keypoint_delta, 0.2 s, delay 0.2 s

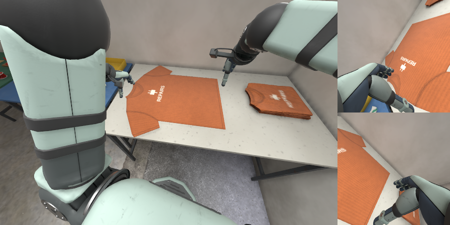R 227 279 391, 0 100 0, 35 0 94, 81, tips 13 -10 103, 18 89 104, 3 90 105, -11 90 102. L -199 364 412, 0 100 0, -35 0 -94, 81, tips 13 10 103, 18 -89 104, 3 -89 105, -11 -90 102. Base. Head 20 54. Camera 610, 0 80 60, 100 0 0

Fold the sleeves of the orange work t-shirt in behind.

R500504508500499498500500498 L500504507499499498499500498 B573530545
